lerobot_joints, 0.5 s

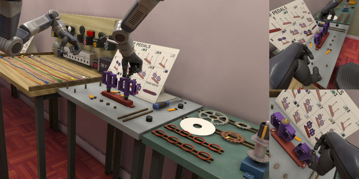R joints 24 93 -133 105 28 -45 104, 461 -77 131, 0 -1 -100, 96 29 0, 6, tips 17 32 106, 18 63 108, 7 44 74, -10 40 66, -21 39 59. L joints 73 26 -48 93 69 -108 -38, 369 264 179, -32 -34 -88, -72 69 0, 14, tips 18 -27 106, 17 -67 108, 6 -44 74, -10 -40 66, -21 -39 60. Torso joints 690. Base. Camera -260 -757 390, 72 63 -30, 68 -73 9
{"right_j1.pos": 24.1, "right_j2.pos": 92.8, "right_j3.pos": -133.5, "right_j4.pos": 104.6, "right_j5.pos": 27.8, "right_j6.pos": -44.6, "right_j7.pos": 104.1, "right_grip.pos": 7, "right_thumb_x.pos": 17.1, "right_thumb_y.pos": 31.8, "right_thumb_z.pos": 106.0, "right_index_x.pos": 17.8, "right_index_y.pos": 62.8, "right_index_z.pos": 107.9, "right_middle_x.pos": 6.6, "right_middle_y.pos": 43.6, "right_middle_z.pos": 73.8, "right_ring_x.pos": -10.1, "right_ring_y.pos": 40.2, "right_ring_z.pos": 65.8, "right_little_x.pos": -21.3, "right_little_y.pos": 39.3, "right_little_z.pos": 59.0, "left_j1.pos": 73.5, "left_j2.pos": 26.3, "left_j3.pos": -48.4, "left_j4.pos": 93.0, "left_j5.pos": 68.5, "left_j6.pos": -108.1, "left_j7.pos": -38.5, "left_grip.pos": 14, "left_thumb_x.pos": 17.6, "left_thumb_y.pos": -26.8, "left_thumb_z.pos": 106.4, "left_index_x.pos": 17.2, "left_index_y.pos": -67.3, "left_index_z.pos": 107.7, "left_middle_x.pos": 6.3, "left_middle_y.pos": -43.7, "left_middle_z.pos": 73.7, "left_ring_x.pos": -10.1, "left_ring_y.pos": -40.2, "left_ring_z.pos": 65.7, "left_little_x.pos": -21.1, "left_little_y.pos": -39.2, "left_little_z.pos": 59.8, "t1.pos": 690.4, "forward.pos": 0.0, "left.pos": 0.0, "turn_left.pos": 0.0}

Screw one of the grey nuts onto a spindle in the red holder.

{"right_j1.pos": 22.5, "right_j2.pos": 100.6, "right_j3.pos": -145.1, "right_j4.pos": 87.9, "right_j5.pos": 11.4, "right_j6.pos": 14.9, "right_j7.pos": 79.5, "right_grip.pos": 7, "right_thumb_x.pos": 17.1, "right_thumb_y.pos": 30.8, "right_thumb_z.pos": 106.4, "right_index_x.pos": 17.9, "right_index_y.pos": 63.0, "right_index_z.pos": 107.7, "right_middle_x.pos": 6.6, "right_middle_y.pos": 43.9, "right_middle_z.pos": 73.5, "right_ring_x.pos": -10.1, "right_ring_y.pos": 40.6, "right_ring_z.pos": 65.9, "right_little_x.pos": -20.9, "right_little_y.pos": 39.3, "right_little_z.pos": 59.0, "left_j1.pos": 73.5, "left_j2.pos": 26.3, "left_j3.pos": -48.5, "left_j4.pos": 92.9, "left_j5.pos": 68.4, "left_j6.pos": -108.1, "left_j7.pos": -38.5, "left_grip.pos": 14, "left_thumb_x.pos": 17.5, "left_thumb_y.pos": -26.9, "left_thumb_z.pos": 106.4, "left_index_x.pos": 17.8, "left_index_y.pos": -67.3, "left_index_z.pos": 107.5, "left_middle_x.pos": 6.3, "left_middle_y.pos": -44.1, "left_middle_z.pos": 73.5, "left_ring_x.pos": -10.1, "left_ring_y.pos": -40.3, "left_ring_z.pos": 65.5, "left_little_x.pos": -21.1, "left_little_y.pos": -39.4, "left_little_z.pos": 59.6, "t1.pos": 690.6, "forward.pos": 0.0, "left.pos": 0.1, "turn_left.pos": 0.0}
